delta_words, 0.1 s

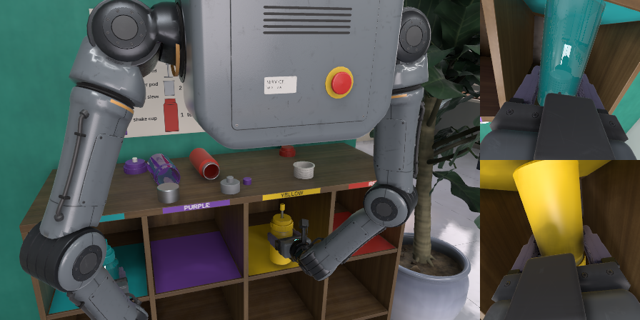R 142 642 1094, -32 14 94, -95 0 -33, 75. L -374 622 842, -38 13 91, -92 0 -39, 66. Base. Camera 1354, 0 32 95, 100 0 0

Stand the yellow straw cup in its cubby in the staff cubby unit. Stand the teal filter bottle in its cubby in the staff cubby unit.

R left 9 down 6 away 35 tipaway 0 close 10 L left 25 down 8 away 45 tipnear 1 ccw 1 close 10 B500500500
